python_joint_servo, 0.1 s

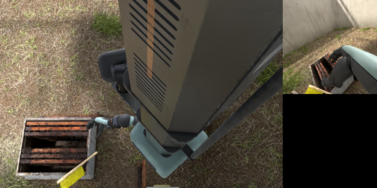R joints 16 -5 84 -59 -26 57, 387 166 704, -5 80 -60, 100 1 -7, 60, tips 15 10 124, 24 84 126, 5 85 126, -14 85 121, -36 84 109. Torso joints 250. Base. Camera -94 161 2261, 29 -22 -93, -65 -76 -2
arm.servo_j([0.271, -0.093, 1.468, -1.032, -0.456, 1.003])
arm.gripper.move(0.060)
arm.move_thumb(0.015, 0.010, 0.124)
arm.move_index(0.024, 0.084, 0.126)
arm.move_middle(0.005, 0.085, 0.126)
arm.move_ring(-0.014, 0.085, 0.121)
arm.move_little(-0.036, 0.084, 0.109)
torso.move(0.250)
base.move(0.000, 0.000, 0.000)

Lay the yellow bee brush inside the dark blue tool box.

arm.servo_j([0.271, -0.093, 1.472, -1.033, -0.458, 1.007])
arm.gripper.move(0.059)
arm.move_middle(0.005, 0.084, 0.125)
torso.move(0.225)
